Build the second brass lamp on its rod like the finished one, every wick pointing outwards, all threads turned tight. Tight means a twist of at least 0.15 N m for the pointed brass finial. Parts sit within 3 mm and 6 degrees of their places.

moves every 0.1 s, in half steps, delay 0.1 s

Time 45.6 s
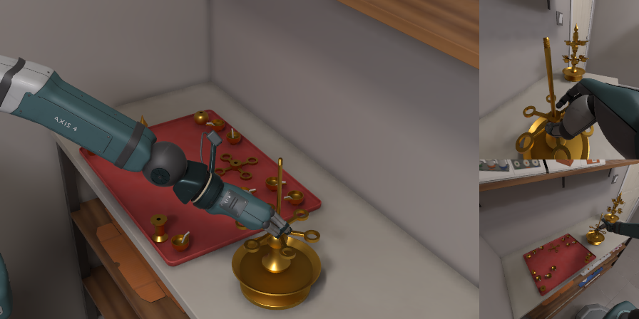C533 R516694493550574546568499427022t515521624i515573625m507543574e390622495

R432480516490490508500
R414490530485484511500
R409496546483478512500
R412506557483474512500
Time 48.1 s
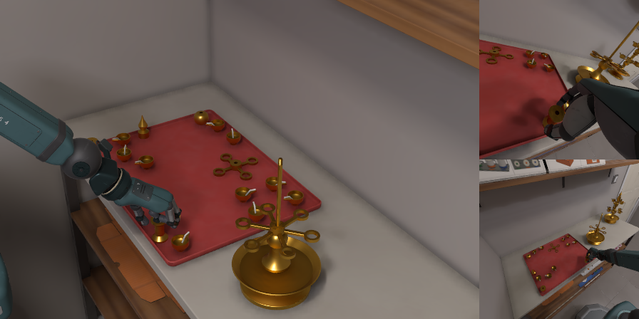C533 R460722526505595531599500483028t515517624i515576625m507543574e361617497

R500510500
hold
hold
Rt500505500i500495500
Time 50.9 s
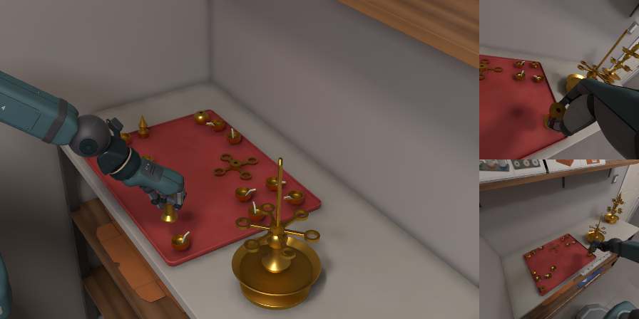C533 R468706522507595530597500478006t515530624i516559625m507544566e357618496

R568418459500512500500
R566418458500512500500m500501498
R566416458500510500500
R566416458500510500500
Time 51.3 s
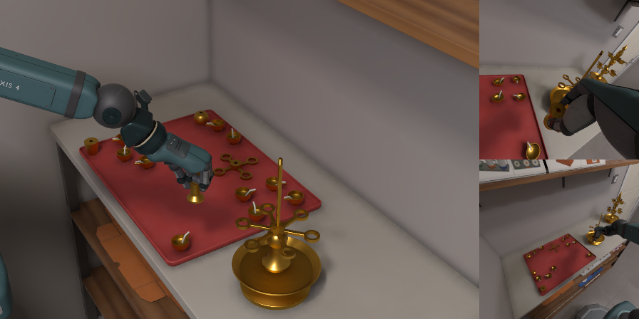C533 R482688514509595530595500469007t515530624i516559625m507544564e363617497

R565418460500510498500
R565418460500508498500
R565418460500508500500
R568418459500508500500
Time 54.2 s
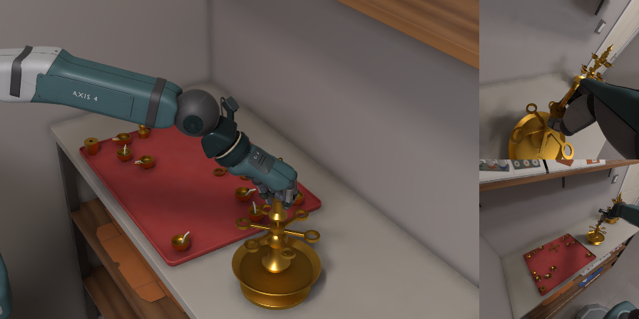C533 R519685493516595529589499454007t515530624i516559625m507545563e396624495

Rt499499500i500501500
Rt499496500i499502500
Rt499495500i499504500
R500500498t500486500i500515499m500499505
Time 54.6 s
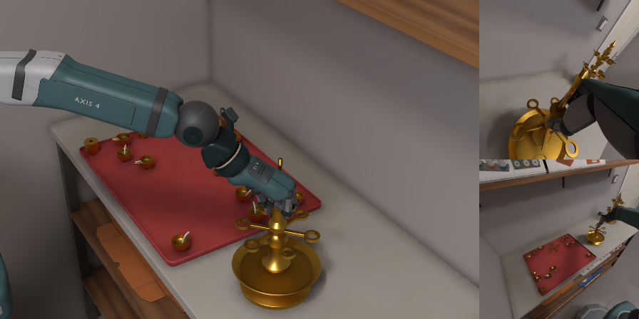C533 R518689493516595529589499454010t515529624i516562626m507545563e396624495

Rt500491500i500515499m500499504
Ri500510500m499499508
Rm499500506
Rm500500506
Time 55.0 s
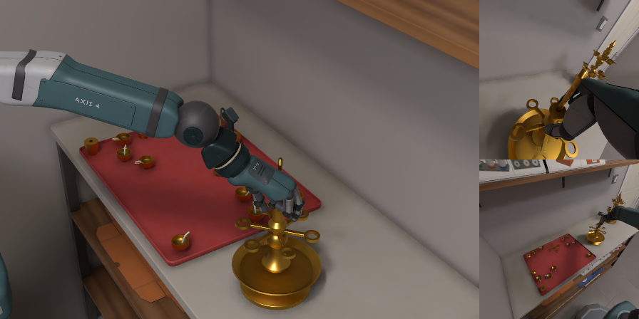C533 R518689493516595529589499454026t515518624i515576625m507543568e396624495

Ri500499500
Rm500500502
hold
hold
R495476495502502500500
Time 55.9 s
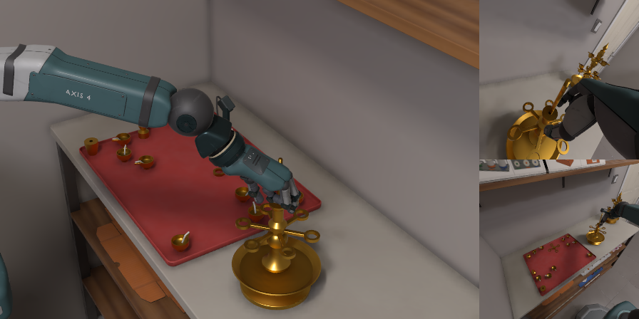C533 R515681490517594529587499451030t515516624i515578626m506543574e392622494

R441488531502498499500
R445506565502492499500
R452516587502486499500
R463522600502482500500
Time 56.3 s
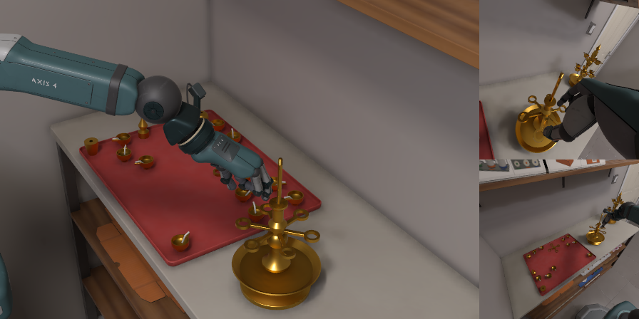C533 R503677496518593531588499452032t515514624i515579626m506543574e379619496

R470522606502480500500
R473524609502480500500
R475526611504480501500
R479526612504480501500
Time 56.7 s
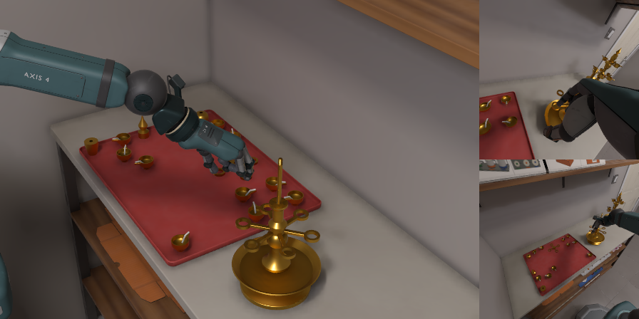C533 R496682517514593534593499465032t515514624i515579626m506543574e374618498

R481526613502478500500
R483528613502478499500
R483526613502478499500
R483526613502480500500
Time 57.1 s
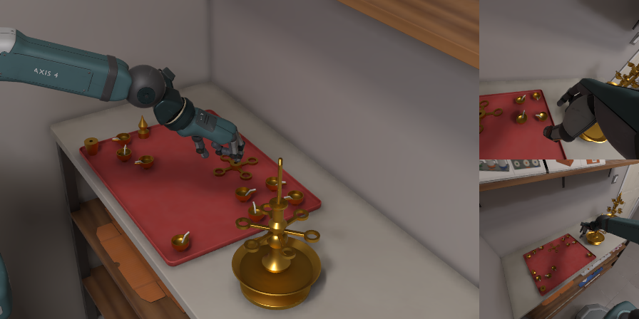C533 R491688540509592537598499480032t515514624i515579626m506543574e376618500

R483528613502480500500
R484528614502480500500
R484526614502480500500
R485526612504482499500
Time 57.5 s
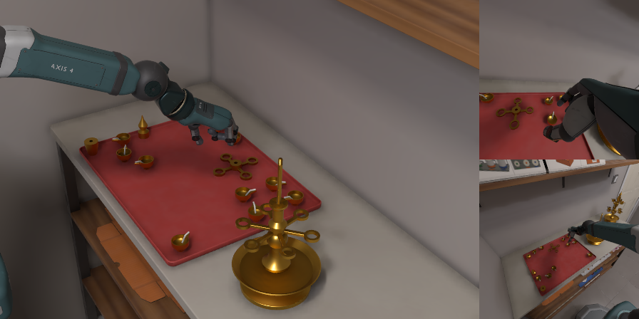C533 R488694563502592539600500495032t515514624i515579626m506543574e381620505

R485528612504482499500
R485528612502482500500
R485528612502484500500
R485528612504484501500
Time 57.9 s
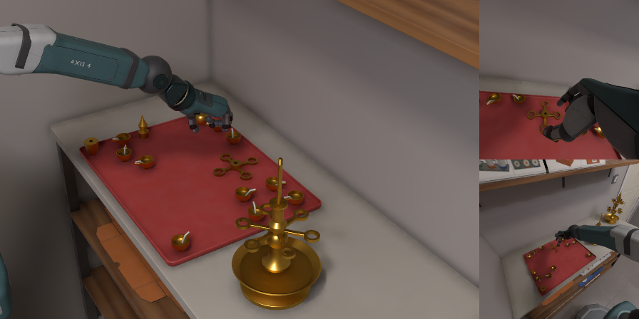C533 R485700586497591540600500508032t515514624i515579626m506543574e389623513

R485526612504484499500
R485528612502486500500
R485528610502486500500
R485528610502486500500
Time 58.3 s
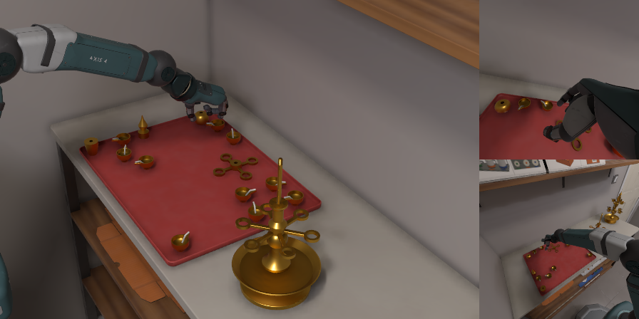C533 R482705609492591541598500520032t515514624i515579626m506543574e396629525

R486526608504488499500
R486530606504488499500
R487534602502490500500
R491536578502492500500
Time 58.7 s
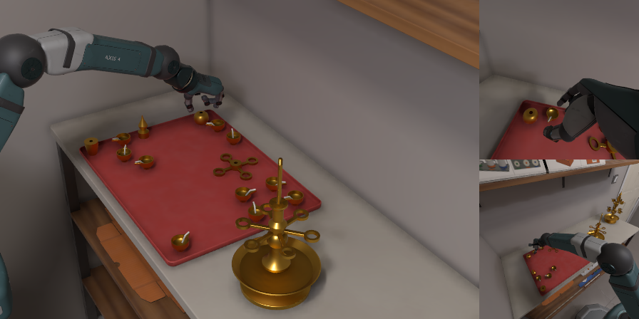C533 R478711632487590541596500529032t515514624i515579626m506543574e401638538

R494532550
R496518524502498499500
hold
hold
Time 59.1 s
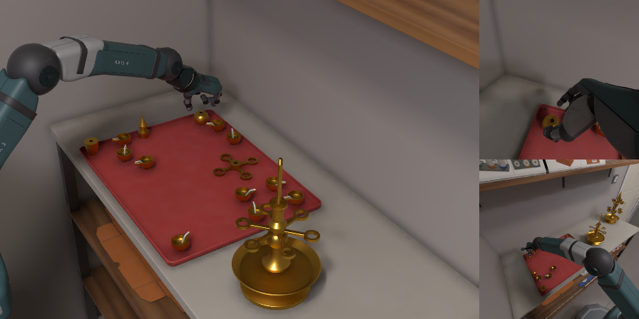C533 R477718644485590541594500534032t515514624i515579626m506543574e404645545

hold
hold
R500514500
R498530500
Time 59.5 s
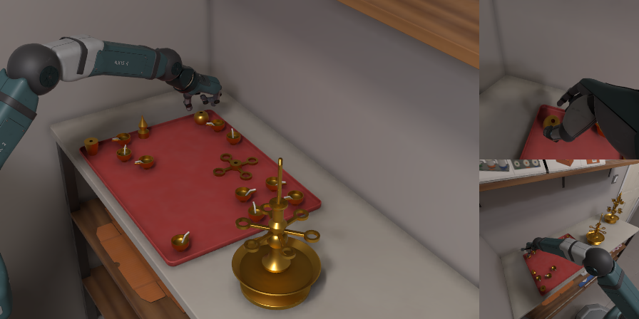C533 R477718644486590542594500534032t515514624i515579626m506543574e404645545

R498536500
R500532498
R500522498
R500514500
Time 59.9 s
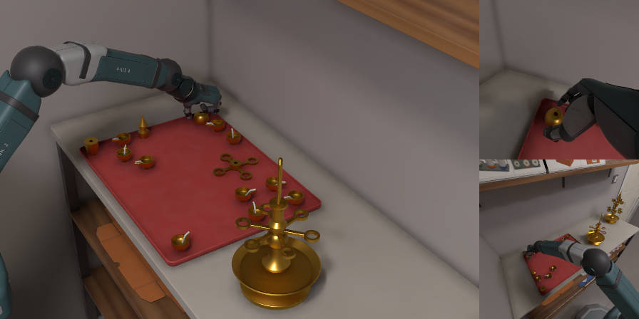C533 R477725644486590541594500534032t515514624i515579626m506543574e405647547

hold
hold
Rt501507500i500494500
Rt501513500i500488500
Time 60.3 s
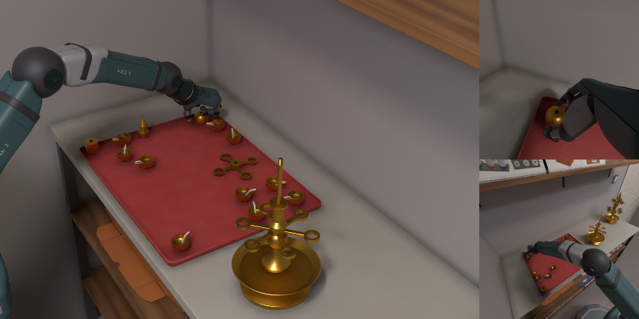C533 R477726644485590542594500534032t515514624i515579626m506543574e405648547

Ri500488500
Rt500504499i500496499
Rt500507498i501493498m500500498
Rt501513496i502487496m500500497
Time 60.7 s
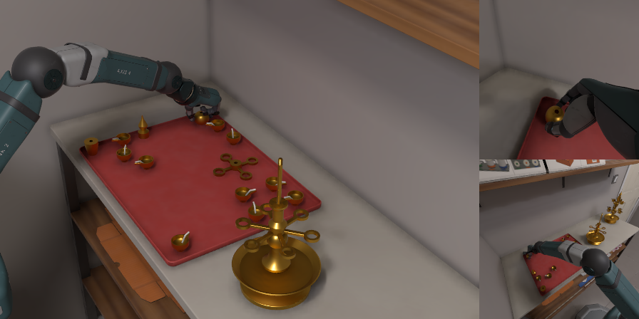C533 R477726644486590542594500534020t515522624i515571626m506543574e405648547

Rt501514497m500500497
R500494498t501515497i501485497m500500497
R500486498m500500497
R503468488500502500500i502486497m500500497
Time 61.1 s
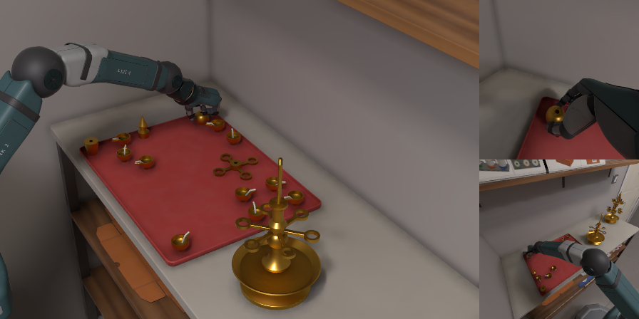C533 R477725644486590541594500534018t515524624i515570625m506543569e405647547

R506450475500504500500m500500497
R513438448500508500500
R521436423500510500500t502514497m500500497
R525442407500512500500
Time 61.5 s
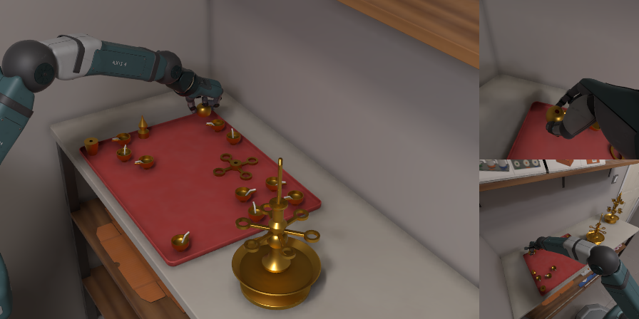C533 R479715636487590542595500530018t515524624i516570625m506543567e403642542

R526450401500514502500
R527454399500514502500m500501498
R527454399498514500500
R529456400498516500500
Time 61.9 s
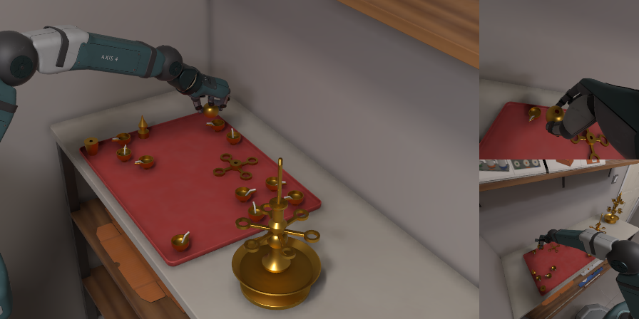C533 R485703613492590543598500518019t515524624i516570625m506544564e398630527

R529456398500516500500
R529456398500518500500
R527454398500518502500
R527454398498518501500
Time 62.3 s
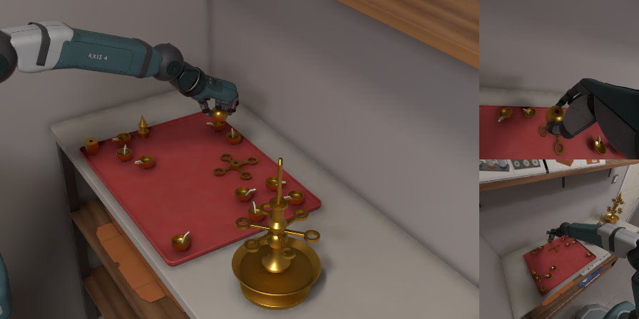C533 R490695594497590544600500507019t515524624i516570625m506545563e394626519

R527454398498518500500
R529454398500518500500
R529454398500518500500
R527456398498518500500t503514497m500501499
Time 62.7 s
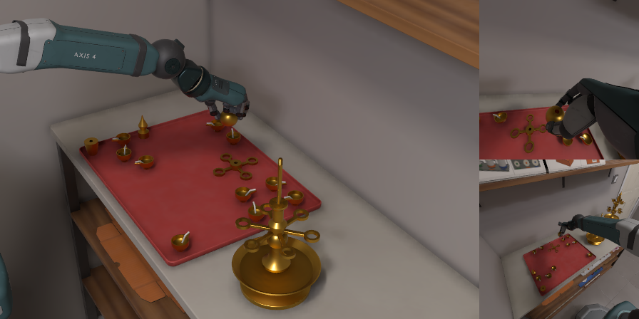C533 R496686573503590544600500493019t515524624i516570625m506545563e389622510

R527454398498518500500
R527454398500520500500
R527454398500520500500
R527454398500520500500
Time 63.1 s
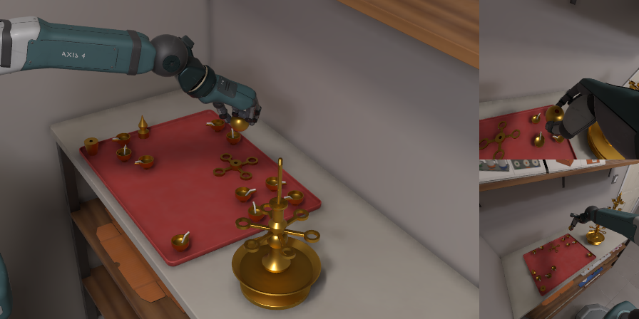C533 R502676552509590543598500479019t516524624i516570625m506545562e385620505

R527452398500520500500
R527452399500520500500
R527454398498520500500
R527454398498518500500
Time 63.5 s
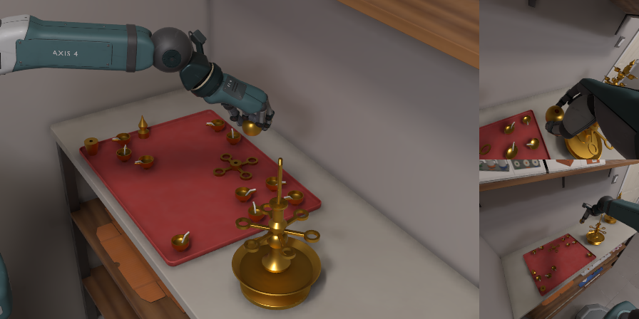C533 R508666531516590542594500465019t516524624i516570625m506545562e384620501

R527454399500518500500
R527452399500520500500
R525452399500520500500
R524460403500518500500
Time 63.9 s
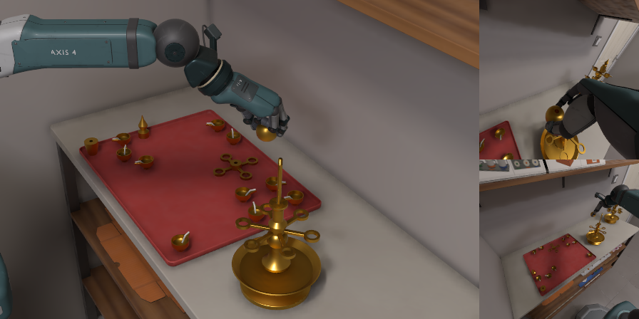C533 R514656510521590539588500452019t516524624i516570625m506545562e387621498

R521472415498514500500
R515494438498510500500
R509514463500506500500
R502516482
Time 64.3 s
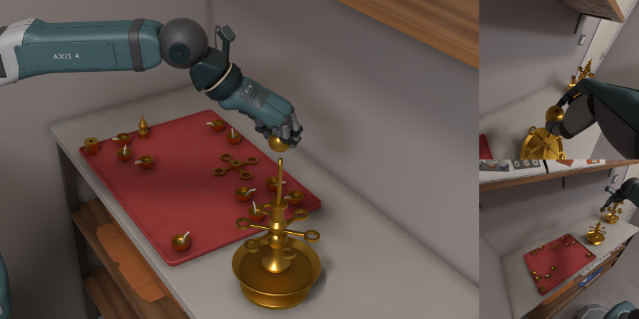C533 R518652494525590536583500444019t516524624i516570625m506545562e392622495

hold
hold
R500498500500500500500
R500500500
R500504502
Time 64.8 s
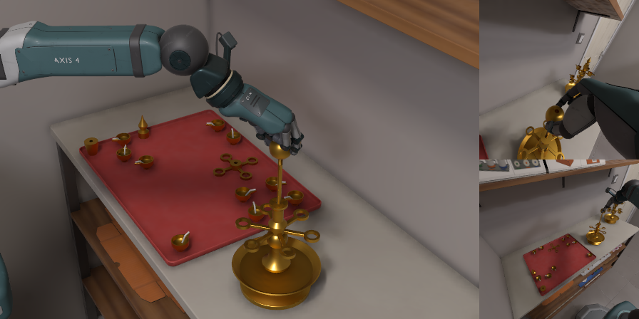C533 R518654493525590536582500443019t516524624i516570625m506545562e392622495

R500506502498498500500
R500508502
R500510500
R500512500
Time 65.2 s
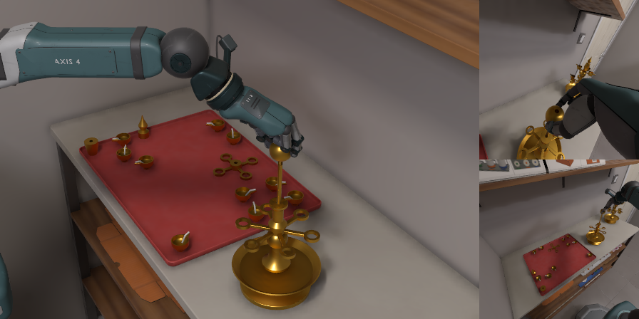C533 R518655493525590536583500444019t516524624i516570625m506545562e392622495

R500518500
R498534500
R500552500
R500572500
